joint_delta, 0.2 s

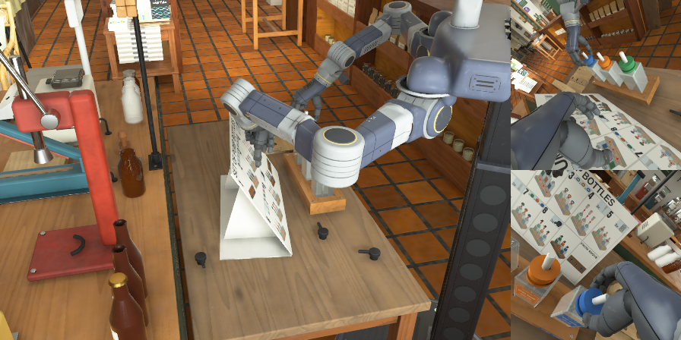R joints 54 95 -100 116 68 -47 38, 447 -113 173, 0 0 -100, 82 58 0, 38, tips 15 20 124, 24 72 125, 7 73 125, -10 42 57, -22 42 51. L joints 62 91 -86 88 124 -76 -63, 459 224 225, 0 0 -100, -8 100 0, 60, tips 15 -9 125, 24 -84 126, 7 -84 126, -10 -40 66, -21 -39 60. Torso joints 595. Base. Camera 34 1259 861, 34 -78 -52, -92 -39 -2

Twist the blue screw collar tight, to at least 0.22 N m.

R443474514533355337797486t502518496i499491498m500490497r500500500l500501499 L500500500500500500499501t500500500i500499500m500500500r500500500l501500499 B500500500
